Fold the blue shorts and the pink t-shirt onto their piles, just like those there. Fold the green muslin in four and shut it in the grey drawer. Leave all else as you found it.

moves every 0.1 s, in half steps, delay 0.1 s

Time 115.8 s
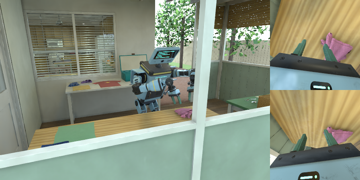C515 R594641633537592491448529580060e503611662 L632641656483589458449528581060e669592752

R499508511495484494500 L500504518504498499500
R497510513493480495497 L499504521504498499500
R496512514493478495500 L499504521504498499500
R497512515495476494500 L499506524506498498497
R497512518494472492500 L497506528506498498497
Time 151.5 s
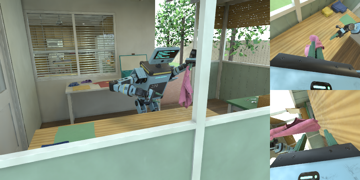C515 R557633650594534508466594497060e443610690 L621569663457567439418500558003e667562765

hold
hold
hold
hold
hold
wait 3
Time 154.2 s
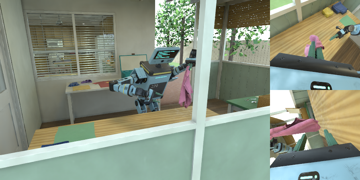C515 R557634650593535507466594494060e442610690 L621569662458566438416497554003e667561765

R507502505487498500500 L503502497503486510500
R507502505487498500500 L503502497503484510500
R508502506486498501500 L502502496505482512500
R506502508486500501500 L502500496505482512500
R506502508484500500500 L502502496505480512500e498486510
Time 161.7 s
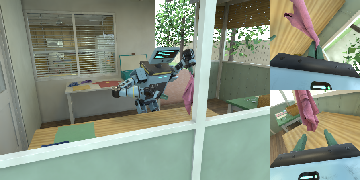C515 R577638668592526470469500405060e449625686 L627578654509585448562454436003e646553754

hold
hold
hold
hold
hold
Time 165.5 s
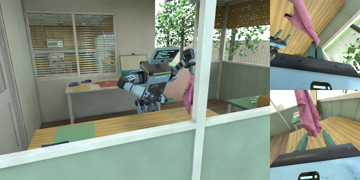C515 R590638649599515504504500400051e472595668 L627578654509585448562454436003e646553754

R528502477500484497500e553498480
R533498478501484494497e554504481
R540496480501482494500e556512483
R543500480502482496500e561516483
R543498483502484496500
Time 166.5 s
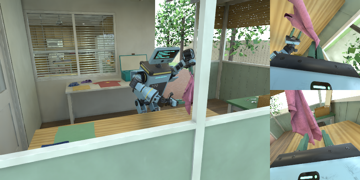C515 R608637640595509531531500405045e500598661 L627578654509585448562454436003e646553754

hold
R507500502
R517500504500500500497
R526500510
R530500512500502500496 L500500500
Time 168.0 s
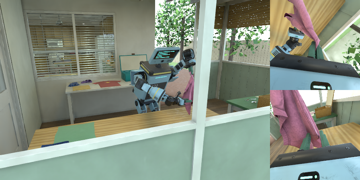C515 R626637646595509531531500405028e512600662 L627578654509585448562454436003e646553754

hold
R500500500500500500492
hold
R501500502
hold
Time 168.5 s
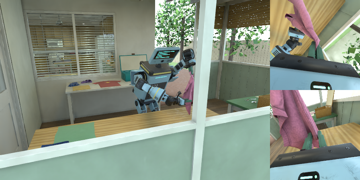C515 R627637647595509531531500405020e512600662 L627578654509585448562454436003e646553754

hold
R500500500500500500492
hold
hold
hold
R500500500500500500494
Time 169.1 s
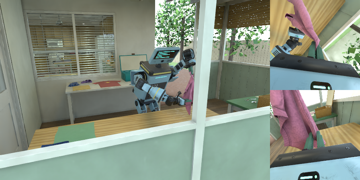C515 R627637647595509531531500405012e512600662 L627578654509585448562454436003e646553754

R500500500500500500494
R500500500500500500495
hold
hold
hold
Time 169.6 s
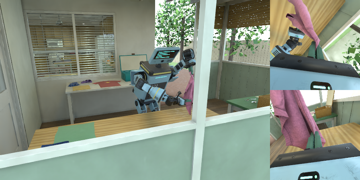C515 R627637647595509531531500405003e512601662 L627578654509585448562454436003e646553754

hold
hold
hold
hold
hold
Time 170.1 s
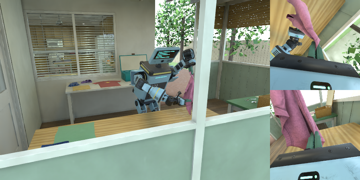C515 R627637647595509531531500405003e512600662 L627578654509585448562454436003e646553754

hold
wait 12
R496498501 L500500500500504497500
R492496499498500501500 L501500502501510494500
R487496497 L501500502501514494500
R487496500500500503500e490484500 L501500502502516493500
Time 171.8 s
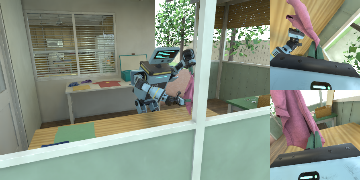C515 R625636646595510531531500405003e511600661 L627578654509585448557453433003e646553754

R484496500500500503500e490482500 L503500503502516490500
R483494498 L503500503502518490500
R482494500500500503500 L503500503502520490500
R482494500498500504500 L504502502502520490500
R480492498498500504500 L504500502501522489500e504498505
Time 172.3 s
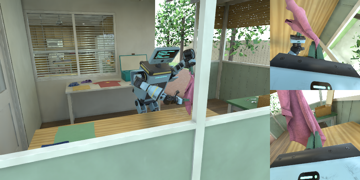C515 R621635646595512530530500405003e507595662 L628579655507585448541450424003e648554754

R477496498 L503500503503524487500
R477492498500498503500 L501500504503524487500
R477492498498498504500 L503500503503526487500
R477492498498500504500 L505502503501526486500
R477492498498500504500 L504502505501526486500
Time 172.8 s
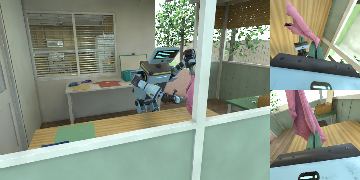C515 R615633646594516531531500405003e501592662 L629579656505585448515448416003e649555755

R477492498498500504500e478492502 L504500505501528486500
R477492498498500504500e476498502 L504500505504528486500
R476492499499500506500e474494503 L503502503504528486500
R477490498499500506500e475490505 L503502503501528486500
R479490499498500504500e480490504 L504500505501528486500
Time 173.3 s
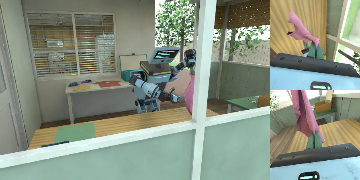C515 R608631645593520530531500405003e495590663 L630579657503586449486450415003e651556755

R479488499498500504500e478490505 L504498505501528486500
R479490499498500504500e480492504 L504502505501528486500
R480490498498500504500e483492504 L503502503501528486500
R483492498499498506500e485492504 L505502503501528486500
R483490498499500506500e485492504 L505502503501526486500
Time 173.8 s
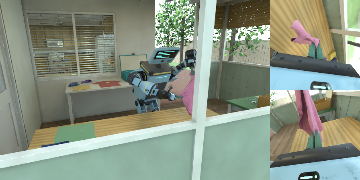C515 R603628645592524530531500405003e489587664 L630580658501586450457455422003e653557756

R483488498497500505500e484490506 L504502505500526487500
R483488498497500505500e484490506 L501502504500528487500
R483488498497500505500e484492506 L503502503500530487500
R485484497497500505500e484492506 L503500503500532487500
R483490498497500505500 L505506503501532486500
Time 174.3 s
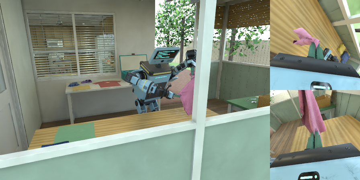C515 R598625644591530529531499405003e485585666 L631580659498587450432462437003e656559756

R483484498494498505500 L504502505499532486500
R483486498495498507500 L504506505499532486500
R486484499495500507500e487490506 L504504505499532486500e509504505
R485484497495500507500e484496506 L504504505497534487500
R483484498494500505500 L504504505497534487500
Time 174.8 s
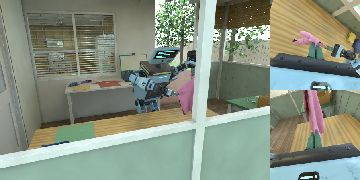C515 R594620644589536528531497405003e481581667 L633581660494587450412472462003e659560757

R485484497494500505500 L504508505500534487500
R486484499495500507500e492486506 L503506503500534487500
R486482499494498508500e489492506 L503504503497534487500
R486480499492498506500 L504506505497534487500
R486482499492500506500 L504506505495534488500
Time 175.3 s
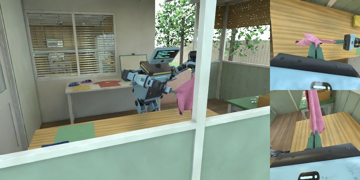C515 R589616643586543526532493406003e478578669 L633583661488587452402484494003e661563757

R486482499494500508500e491488508 L504506505495534488500
R487482497494500508500e491490508 L502506506497532487500
R487482497492500506500e492490506 L501506504497532487500
R487482500494498505500e492490506 L501504504497530490500
R490480500495500507500e495488507 L503504503495528491500
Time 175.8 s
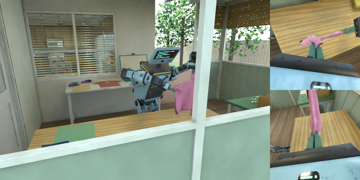C515 R586611643583550523533489406003e475575671 L634585662483587453403495526003e663566757

R493482501494500508500e498492504 L503506503495528491500
R491484502494498508500e497492505 L501506504496526493500
R490482500492500506500e498490504 L500504503496524493500
R491484502494500508500e497490505 L500502503496524493500
R494482502494500508500e498492504 L498502504495524494500
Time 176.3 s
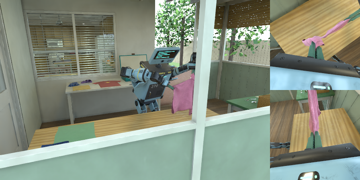C515 R583606643580557520534486407003e474572673 L634586663479587455413504549003e665569757

R494482502494500508500e497492505 L498504504495522494500
R493480504494502508500e498486507 L500502503495524494500
R493480504492502509500e498486507 L498502504495524494500
R493480504492502509500e499488506 L498504504493524495500
R494482502492502509500e499488506 L498504504495524497500
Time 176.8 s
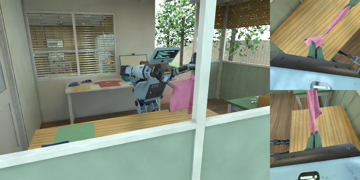C515 R581600644575565515534483408003e474569675 L634587664473586456427512567003e667571758

R493480504492502509500e501486507 L498504504495524497500
R493480504492502509500e501486507 L498502504495522497500
R493480504492502509500e502488506 L498502504495522497500
R494478502492502509500e502486506 L498500504493522495500
R494482502492502509500e503490503 L498504504495522497500
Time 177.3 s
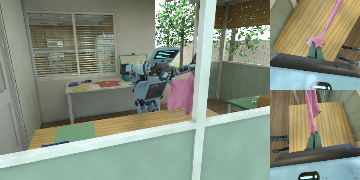C515 R579595645569572509534479408003e474566676 L633587666467584458444518581003e668573758

R494482502494504508500e503492503 L498502504495520497500
R494486502494504508500e503494503 L500504503496518495500
R495484504494502508500e503494503 L500502503497516497500
R495484504495500507500e504494502 L498500504496516498500
R496488501494502505500e503496500 L498500504496514498500
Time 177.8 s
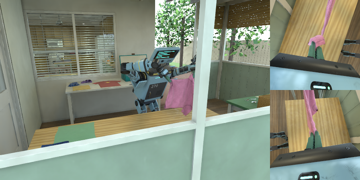C515 R578590646564577503533476409003e475564677 L633588666462584461460523588003e668575757

R497490500495502504500e502500499 L498500501497510497500
R498492501497500503500e503502497 L498502501497508497500
R498498501
L502500499500502500500
hold
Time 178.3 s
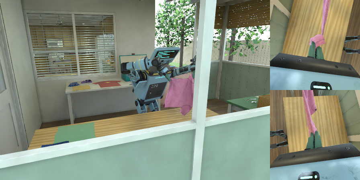C515 R577589646561579500533474409003e475564677 L633589667461584462467526591003e668576757

hold
hold
hold
L501500502
hold
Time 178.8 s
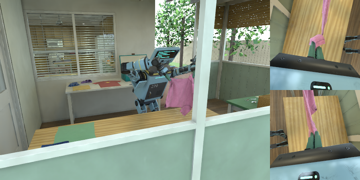C515 R577588646561579500533474409003e475564677 L633588667461584462467526591003e668576757

hold
hold
hold
hold
hold
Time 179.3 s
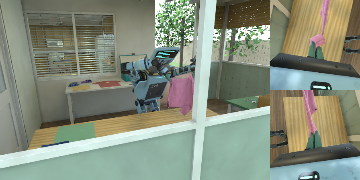C515 R577588646561579500533474409003e475564677 L633588667461584462467526591003e668576757

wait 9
R500500500500500503500 L500502500502498496500
R500502503e502504496 L501506502504496489500
R500502503498502504500e501508494 L501508504504496483500
R500504503e502508496 L501508504506496482500
R501506504498502504500e505506496 L503510503508494481500
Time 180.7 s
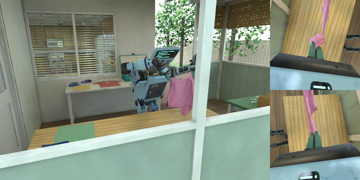C515 R577589647559580499533474409003e476565676 L633590667469588463467526591003e666573756

R501504504e503506495 L503512503508494478500
R501504504498500504500e505502496 L501510504508494475500
R501506504497500505500e506504495 L502512506510494474500
R502506506497502505500e506504495 L502514506511492473500
R501504507499502506500e505504496 L504512505510492471500
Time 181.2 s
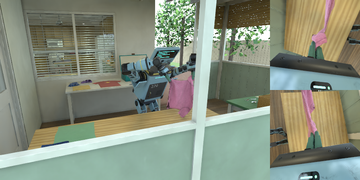C515 R577590648556583497533474409003e477566675 L634593669492595470467526591003e660568754

R499506506498502507500e507502496 L504512505510492471500
R501506504497502505500 L504512507510492471500
R502506506497502505500e506506495 L504512507512492470500
R501506507498502507500e508508494 L502512506512492470500
R501506504 L502510506510492471500
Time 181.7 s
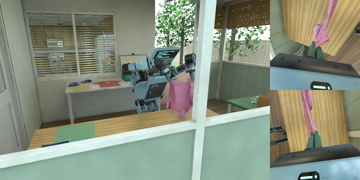C515 R578592650551586494533474409003e479567673 L635597670521596481467526591003e652564750

R501506504498500504500 L502510506510492471500e464486488
R501506504497502505500e507500496 L502510506510492474500
R501504504497502505500 L501508507510492474500
R501506504499502506500 L502508506508494475500
R501504504498502504500 L501506504508494478500
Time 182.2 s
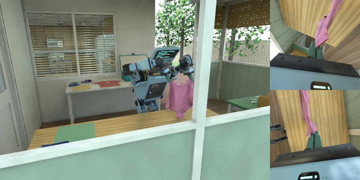C515 R578594651547588492533474409003e481567673 L636599672546588492467526591003e643562746

R501502504498500504500 L501506504508494481500
R501502504498500504500 L501506504506496482500
R500502503 L501504504504498486500
R500502503 L501502504504498489500
hold
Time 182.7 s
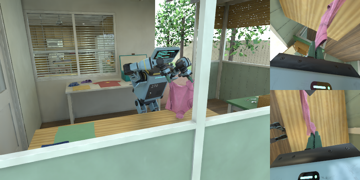C515 R578594652544589490533474409003e482566673 L636601673560580499467526591003e637562743

hold
hold
hold
hold
hold
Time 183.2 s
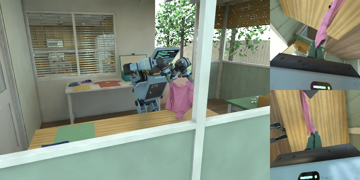C515 R578595652544589490533474409003e482566673 L636601673561579499467526591003e637563743

hold
hold
hold
hold
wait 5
R498498510 L499498508e501488507
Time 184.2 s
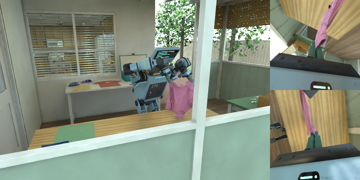C515 R578595652544589490533474409003e482566673 L636601673561579499467526591003e637563743

R494498518501500502500 L498496520501500502500e507480515
R490494526 L496494529500500503500e513474523
R488494533 L494492533500500503500e519474526
R488494539e489510499 L493490539501500504500e524478527
R486492540501500502500 L494490543501500504500
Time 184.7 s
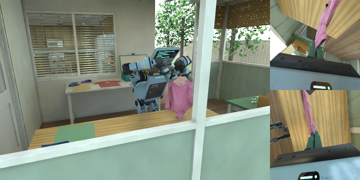C515 R576593660543590491533475409003e479566674 L635599681559580499467525591003e641556749

R487494541 L494492546501500504500
R487490544 L492490548501502504500
R486492545503500500500e487504503 L492490548501502504500
R484492544e492510499 L493490545501500504500
R485494538e494506499 L495490541501500504500
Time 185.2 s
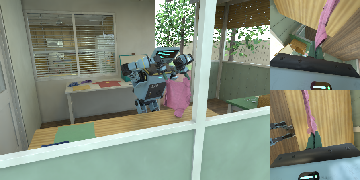C515 R572591672543590492533476409003e476567675 L633597694556583499467524591003e649552757

R488494536503500500500e493498504 L493492539501500504500
R490494532504500502500 L494492533501500504500
R492496528 L496496529503500503500
R494496518 L498496520
R496498511503500500500 L499498511503500503500
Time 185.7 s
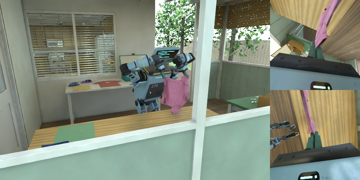C515 R569590680542591494533478408003e474566676 L632595703554584499466522592003e653550762

R500504503 L498504501
R502510493504500502500 L502510493503502500500
R504518486 L504518486504502499500
R505526481503500500500 L505526481504500502500
R504532476503500500500 L507532476504500502500e493514482
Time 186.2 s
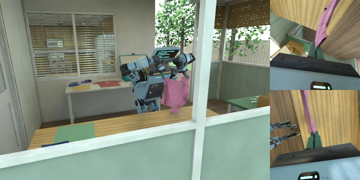C515 R570594678541591497533482408003e474568675 L632599701552585502467518592003e653552759

R506536472504500502500 L508536472
R507538471 L507540471503500500500
R508540472503500500500 L507540471504500502500
R505542475503500500500 L507540474504500502500
R504540476504500502500 L507540476
